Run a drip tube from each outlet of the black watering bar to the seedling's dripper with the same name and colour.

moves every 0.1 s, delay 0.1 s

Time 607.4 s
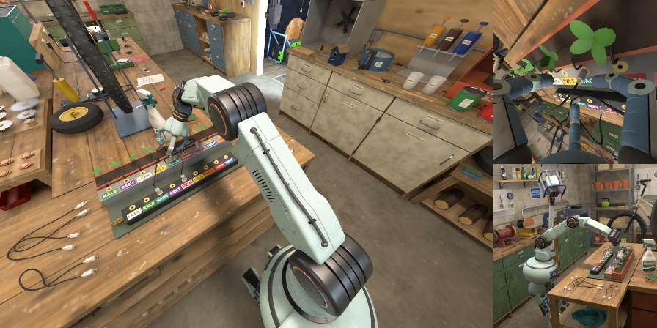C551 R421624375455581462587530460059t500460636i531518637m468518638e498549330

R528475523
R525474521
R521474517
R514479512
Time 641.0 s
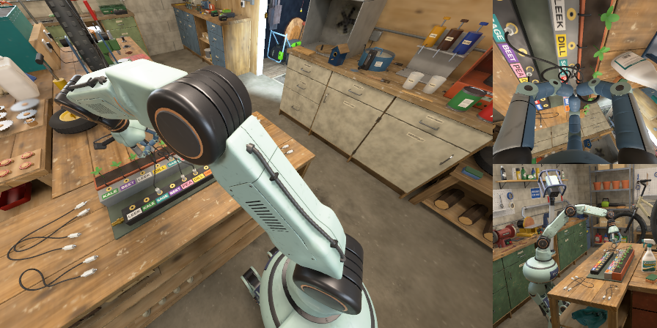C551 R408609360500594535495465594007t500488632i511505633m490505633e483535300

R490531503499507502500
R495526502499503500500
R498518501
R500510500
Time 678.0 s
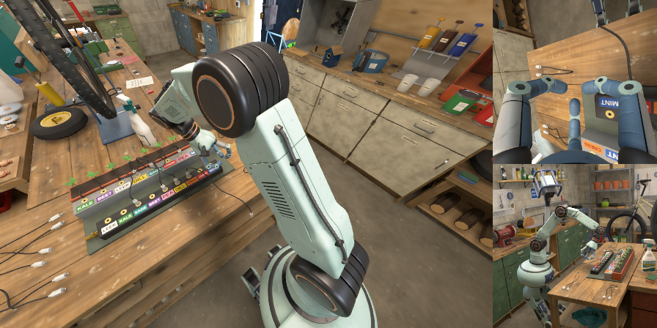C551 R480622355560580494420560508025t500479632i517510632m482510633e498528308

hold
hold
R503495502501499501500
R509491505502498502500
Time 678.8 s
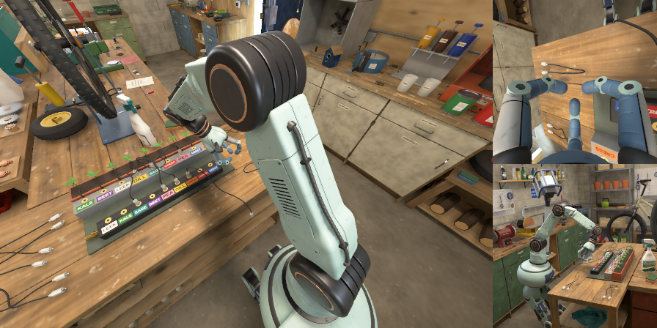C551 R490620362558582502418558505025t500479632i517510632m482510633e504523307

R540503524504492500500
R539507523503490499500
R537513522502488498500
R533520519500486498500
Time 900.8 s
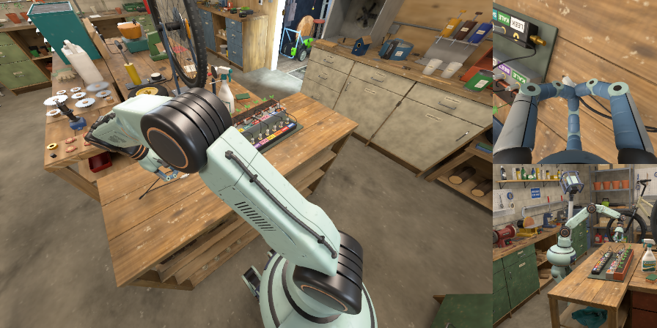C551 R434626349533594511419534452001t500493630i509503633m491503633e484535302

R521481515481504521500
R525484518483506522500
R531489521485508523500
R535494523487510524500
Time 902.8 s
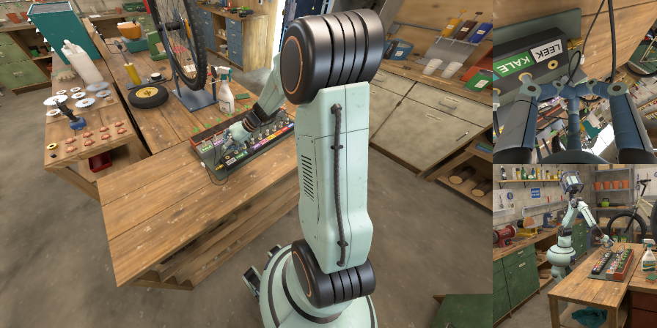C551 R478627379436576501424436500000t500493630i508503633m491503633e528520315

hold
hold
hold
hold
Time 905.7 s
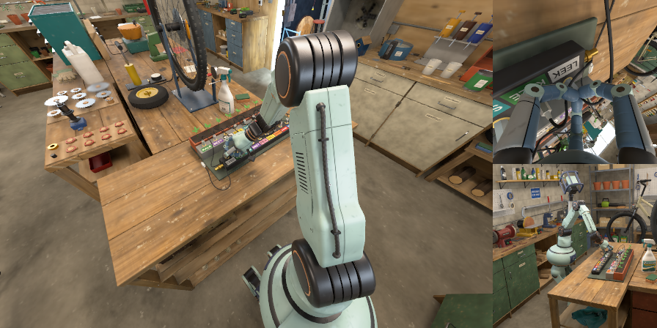C551 R479639379432574499426432502002t500498627i509509632m491509631e527527325

R497499500
R497495500
R498493500
R499495500
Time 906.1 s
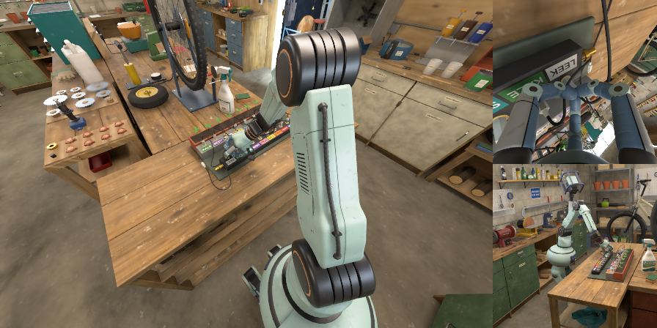C551 R479637378433574498426433502000t500494630i508504633m492504633e527525322

hold
hold
hold
hold
R500501500
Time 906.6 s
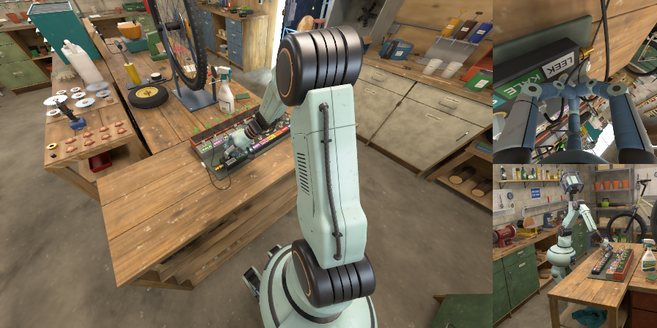C551 R479636379433574498426433502000t500494631i508503634m492503633e527525322

R500502500
Rt500507495i484493487m515493488
Rt500508495i483492486m516492487
R500502500t500509494i482491485m517492486
hold
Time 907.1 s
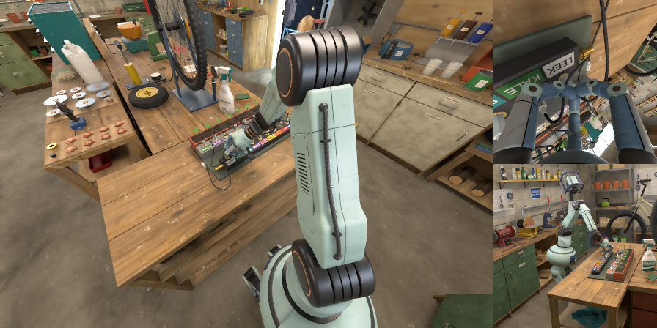C551 R479637379433574498426433502000t500494631i508503634m492504633e527525322

hold
R500501500t500508494i483492486m516492486
Rt500500497i492496491m508497492
R500500500t500491500i503503497m496503497
R501498500t500486502i509507499m490507499
R503494500t500486504i511509501m489508501
R507490499t500489503i510508502
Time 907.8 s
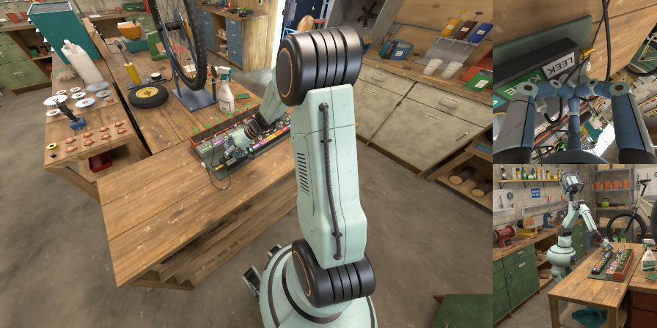C551 R479636379433574498426433502014t500484631i512507632m487507631e528525321

R512484499t500493501i504503501m497502501
R516476500t500499500
R518471499t500503499i499499500
R517467499500501499500
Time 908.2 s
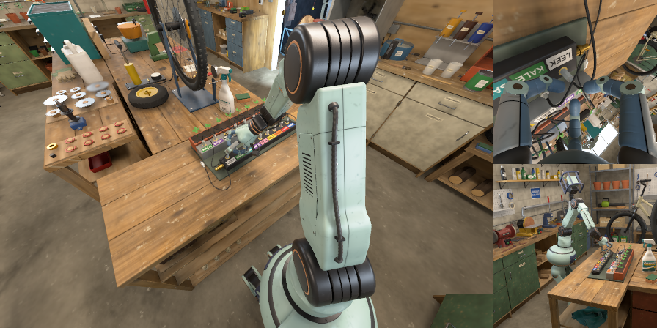C551 R484629378433574498426433502029t500476633i519511633m482510633e530521318

R511462499499505497500
R504458499497509495500
R493463498493512493500
R484470497490514491500
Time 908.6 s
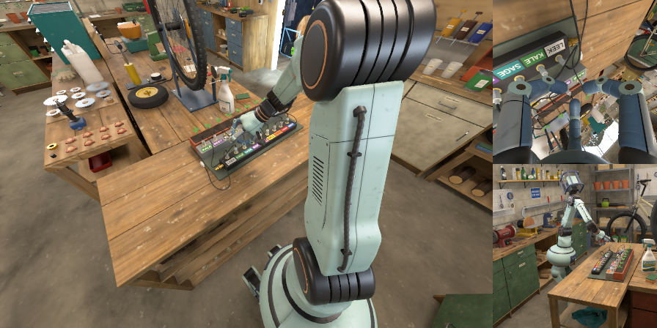C551 R489613378436577502424436509026t500479632i518511633m482510633e532514306

R474478497489514490500
R466484497489513491500
R458490496489512491500
R454495495490513491500
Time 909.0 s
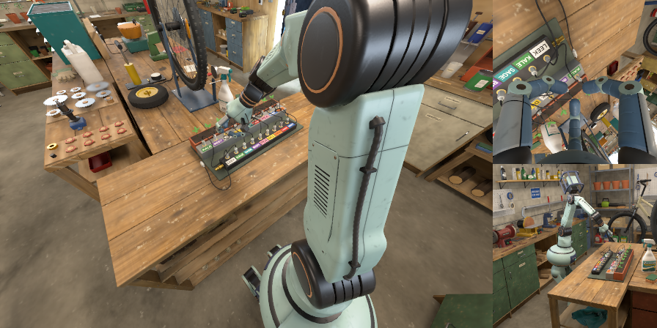C551 R479603377447585502420450534025t500479632i518511633m482510633e529511299

R455502495491515491500
R460508495491517490500
R466514496492519490500
R471520497492522489500
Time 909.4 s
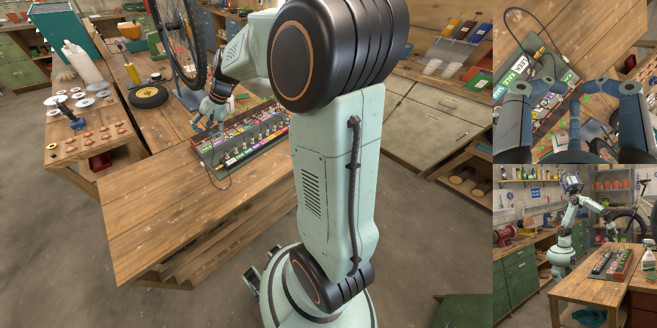C551 R460603375460592499424468556025t500479632i518511633m482510633e521514302

R477525498493523489500
R483529499495523489500
R488533499496523489500
R492537499496523489500
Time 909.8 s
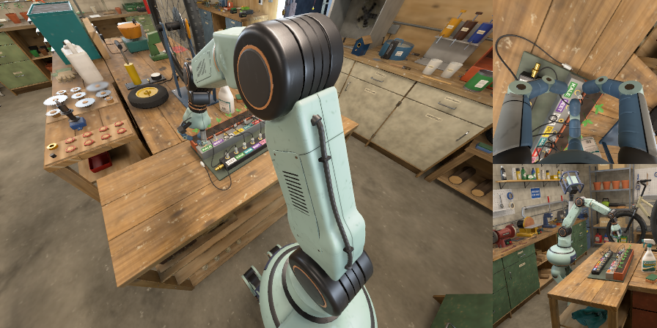C551 R449615374478598500446488584025t500479632i518511633m482510633e509522309

R496539500497523489500
R498540500499522489500
R499539500499517490500
R499536500499512493500
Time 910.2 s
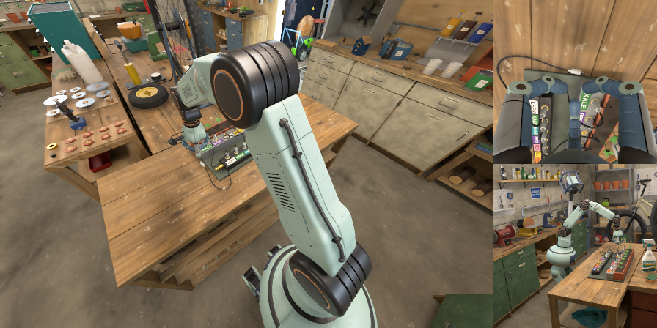C551 R448630374493600501472497596025t500479632i518511633m482510633e502528313

R500527500499506496500
R500517500
R500508500
hold
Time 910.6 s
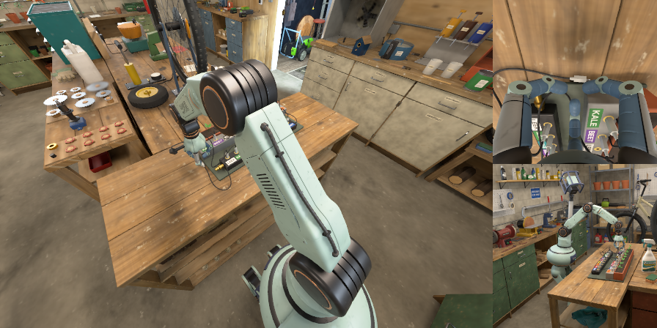C551 R448642374500600500483500598025t500479632i518511633m482510633e497535317

hold
hold
R500504500
R499509500
R498514501
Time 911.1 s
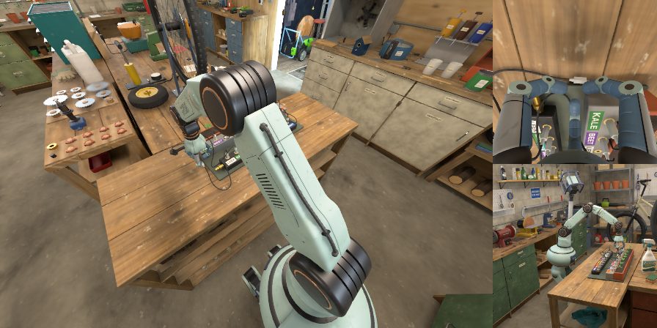C551 R448644374500600500482500598025t500479632i518511633m482510633e497536318

R498516502
R498516501
R498516501
R496512499
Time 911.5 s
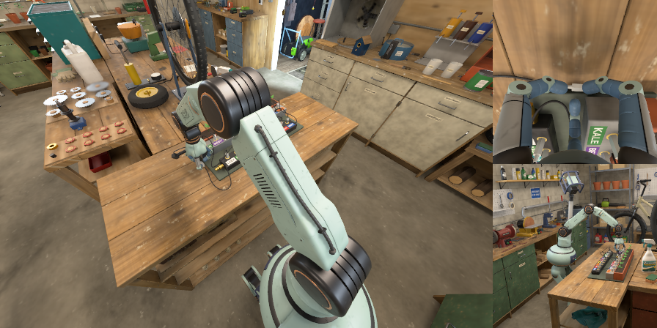C551 R447650374500600500482500598025t500479632i518511633m482510633e495539320

R495509497
R493507494
R491508491
R487508488m503499501
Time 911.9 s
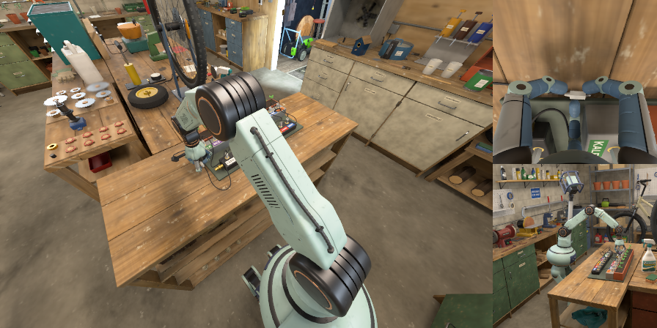C551 R444653373500600501483499598027t500479632i518511633m480511631e492541320

R485506487m502499502
R484504487m502499502
R483503486
R484500486m501499500
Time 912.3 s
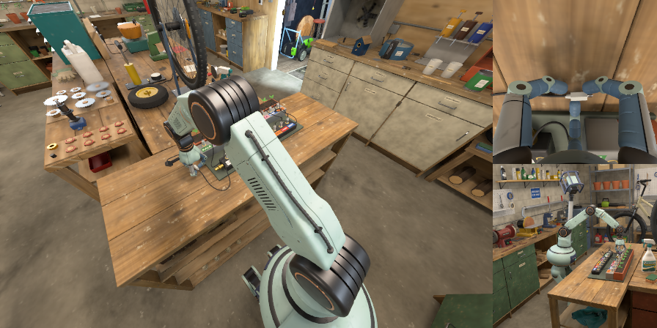C551 R439655368500600500482500598026t500480632i518511633m482511633e490542318

R486498486
R492491489
R498482492500500500500m499500499
R504477494
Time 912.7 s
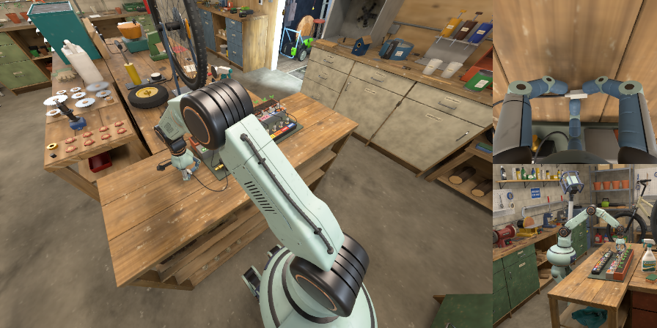C551 R434653362500600500482500598025t500480632i518511633m483510633e489540314

R506478495
R504483497
R503489498
R501495499
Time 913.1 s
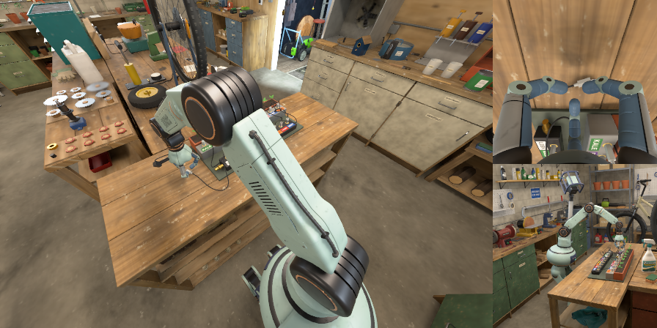C551 R436644361500600500482500598025t500480632i518511633m482510632e492535312

hold
R500500500
hold
R500500500500501500500
R500499500499503502500
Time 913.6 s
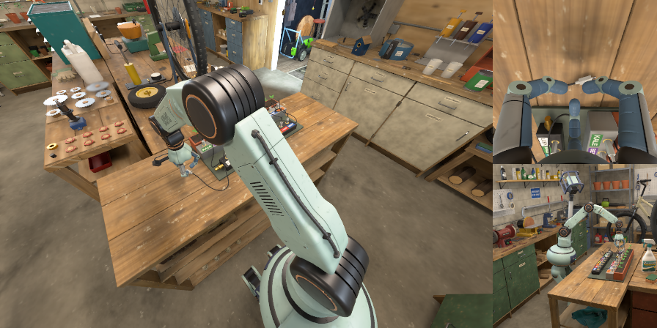C551 R436643360500600500482500598025t500480632i518511633m482510632e492535312

R500499500497507505500
R501499501495513508500
R502498501493518511500
R502498500491522513500
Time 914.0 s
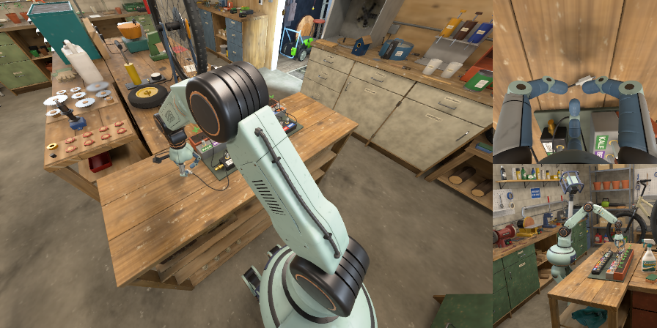C551 R436643360493600496494503600025t500480632i518511633m482510632e494534312

R501499500491523513500
R501499501492524512500
R502499501491524511500
R502499500491524511500
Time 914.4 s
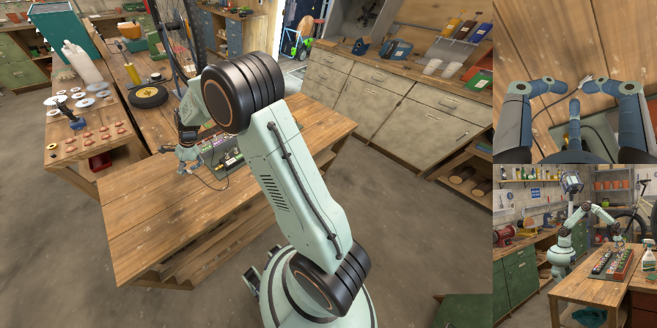C551 R436642360470595490530519593025t500480632i518511633m482510632e501530314

R502499500492525510500
R502500499492525509500
R501500499492525509500
R501499500492526508500
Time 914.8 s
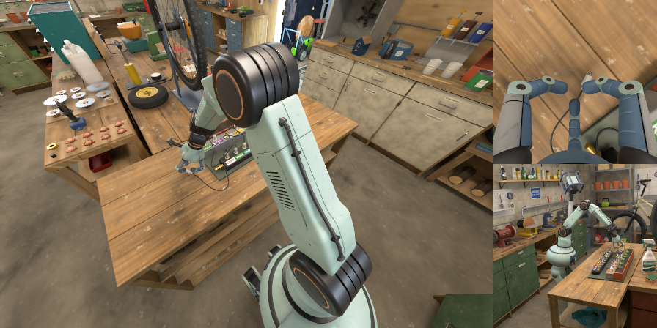C551 R437642360453588493557537573025t500480632i518511633m482510632e505527314

R501499500492526507500
R501500499492526507500
R501500499492526506500
R501500500492527505500
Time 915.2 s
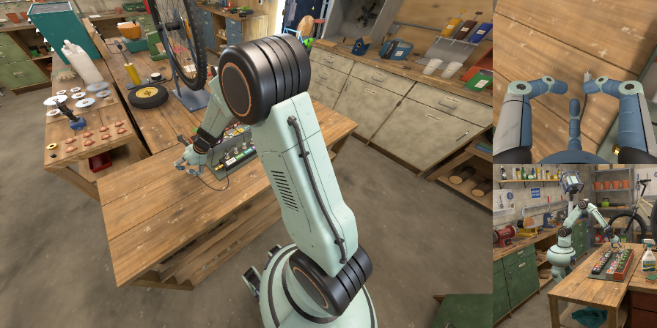C551 R437641360444583502574549546025t500480632i518511633m482510632e507525312

R501499500492527505500
R502499499492526504500
R501500499492526503500
R501500500492526503500
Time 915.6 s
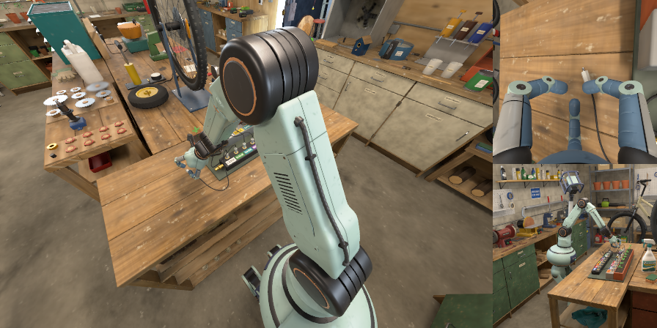C551 R438641361442580516581558507025t500480632i518511633m482510632e508523309

R501500500492526503500
R502500500492524503500
R504500500493521502500
R505503501496513501500
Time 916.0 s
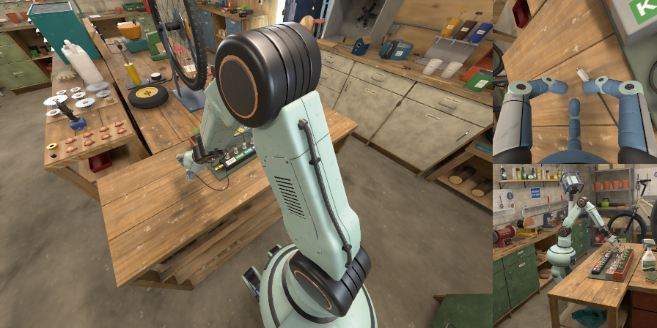C551 R439642361447580528572560466025t500480632i518511633m482510632e507521305

R505505501
R503505502
R501502501
hold
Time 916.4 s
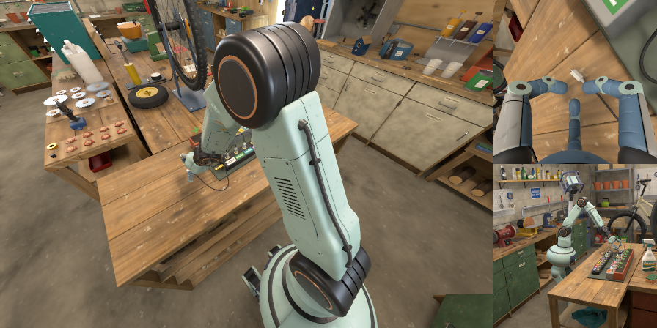C551 R441643361449581531569559459025t500480632i518511633m482510632e507521305

hold
hold
R496502502
R492506505
R489512508499499500500
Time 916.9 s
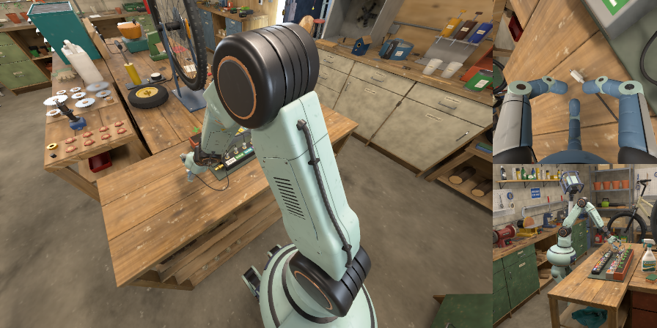C551 R440644361449581531569559459025t500480632i518511633m482510632e506522306

R487515510499499499500
R491518507
R497518503
R501514500
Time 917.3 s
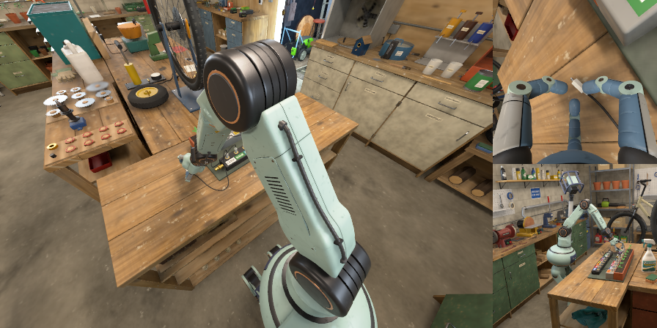C551 R436651364450581529570558459025t500480632i518511633m482510632e500528311

R502509500t500505500i495497499m504498500
R501505500
R500504500i496498500m504498500
Rt500504500i496499500m504498500
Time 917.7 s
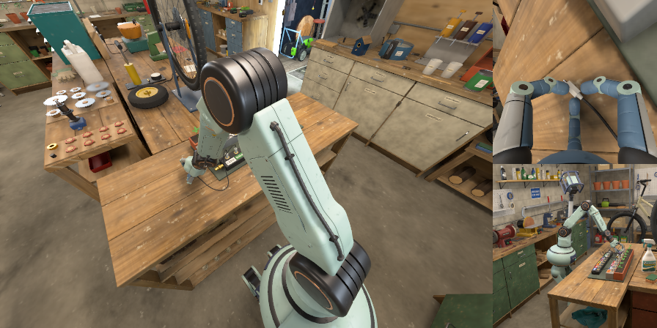C551 R436654365450581529570558459019t500483632i515508632m484508632e499530312

R500504500i496499500m504499500
R499505500t500504500i495499500m504499500
Rt500499500m500502500
R499502500t500501499i497500499m503500499
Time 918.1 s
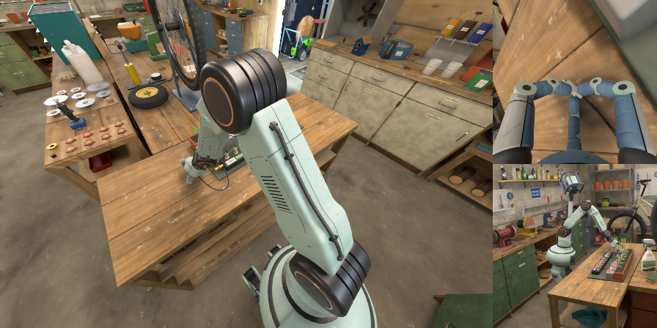C551 R436654365450581529570558459012t500486633i512505632m487506632e499530313

R499498501t500503498i495499497m505499497
R499490500
R500480500t500503499i495498497m505498497
R501472499t500503499i495498497m505498497
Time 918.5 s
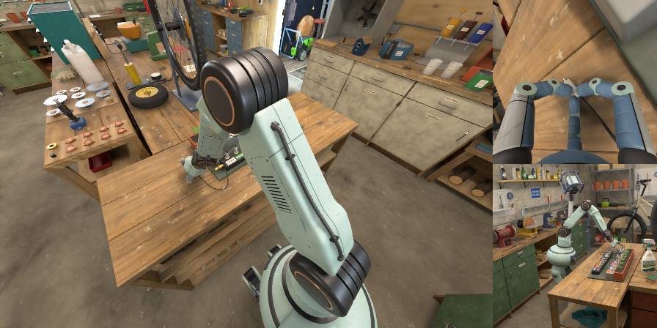C551 R436652364450581529570558459008t500488631i510505632m489506631e501527310

R501469499i495497497m506497497
R500475499499499500500t500504498i494497496m507497496
R500483499i493496495m507496495
R500492500t500505497m508496495
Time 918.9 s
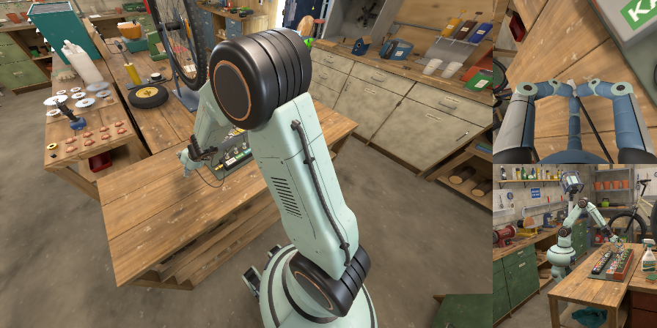C551 R436641364449581529570558459008t500488632i510505632m489506632e505522306

Ri492496494m509495494
R500500500t500506496i491495494
Ri491495493m510495493
Rt500507495i490494492m511494492
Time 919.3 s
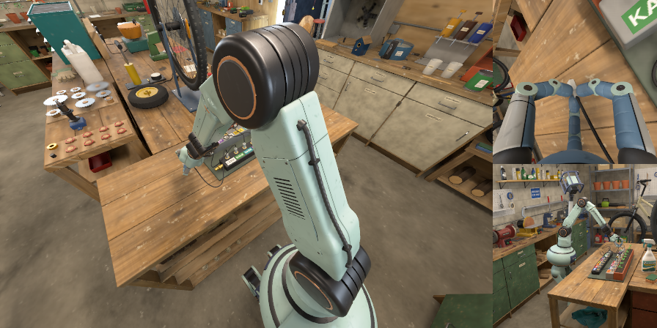C551 R436639364449581529570558459008t500488632i510505632m489506632e506521305

hold
Rt500508494i489494491m512493490
hold
R500499500t500509494i488493490m513493490
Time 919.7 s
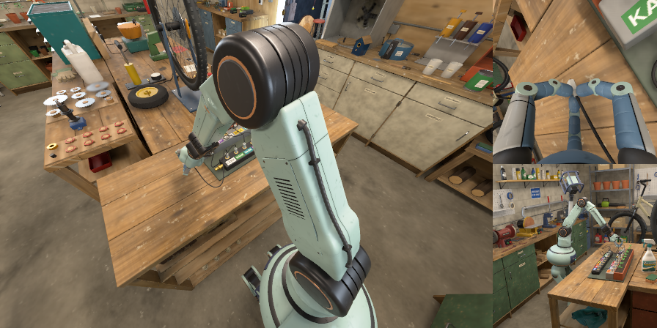C551 R436639364449581529570558459008t500488632i510505632m489506632e506521305

R500492500501499501500i487492490m514492489
R501482500502497503500
R503468502503493505500
R505457505504489505500
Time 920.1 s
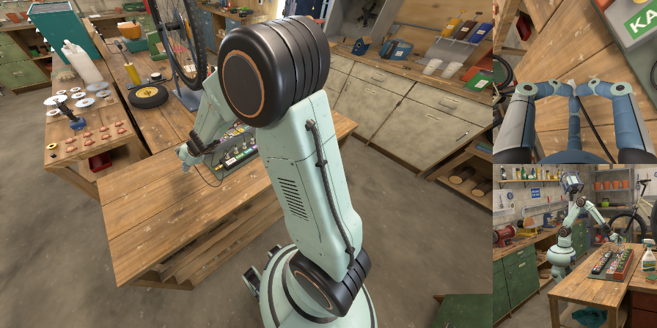C551 R436631365444578528570562465008t500488632i510505632m489505632e511518302

R508451510504484504500
R512452515504481502500
R518457524503479497500
R523464531503480492500
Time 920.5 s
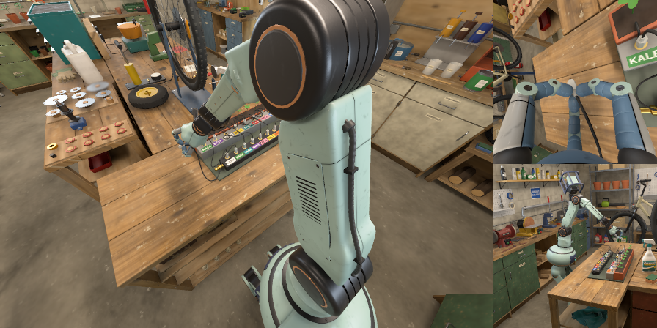C551 R440612370436575519573566485008t500488632i510505632m489505632e518514299

R527474537503482487500
R529481541504485484500
R531489543503488481500
R531496543502491479500t500511493i485492488m515492488
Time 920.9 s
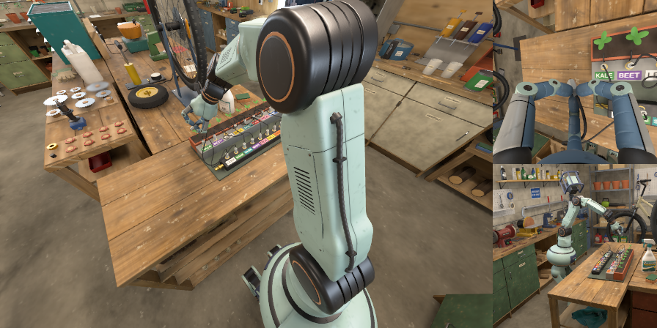C551 R454601388452588507588547509008t500488632i510505632m489505632e519519309

R531501543503494477500
R528505541503495475500
R526512539502497472500
R521521534501498471500
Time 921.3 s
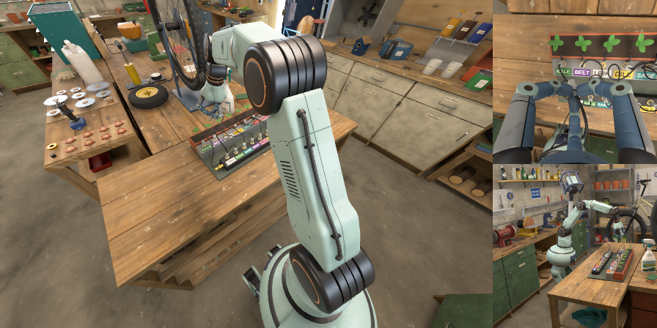C551 R466602404481598507597517517007t500488632i510505632m489506632e515527320

R515529526501499471500
R509535519501500473500
R504537511500501480500
R501533505499501489500
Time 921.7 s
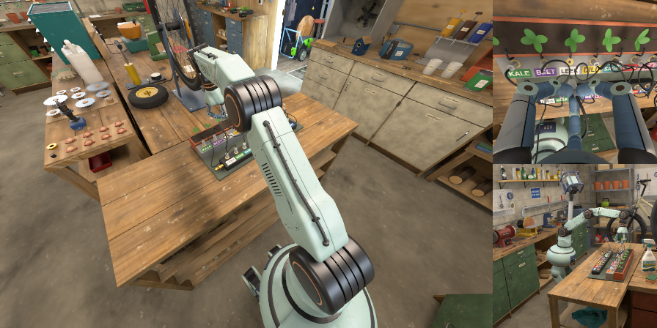C551 R474615415521598507596478518007t500488632i510505632m489506632e504547333

R500523502499500495500
R500514500
hold
hold
